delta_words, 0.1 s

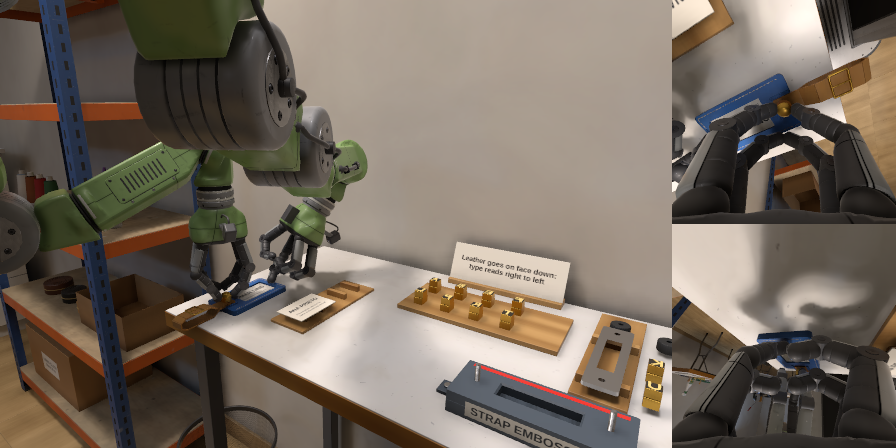R -123 314 769, -54 81 -22, 57 16 -80, 0, tips 1 0 147, 18 11 109, -18 11 108, -18 -11 109. L -200 308 700, 0 100 0, -90 0 -44, 12, tips 19 14 146, 18 -14 146, -18 -6 143, -18 6 143. Base. Camera 336, 0 27 96, 100 1 0

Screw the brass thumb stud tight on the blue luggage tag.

R right 2 down 11 near 2 tipright 1 open 3t507492506i500500500m500500500r500500501 L right 9 away 2 cw 30 close 12t500491496i500515494m500505498r500495498 B500500500
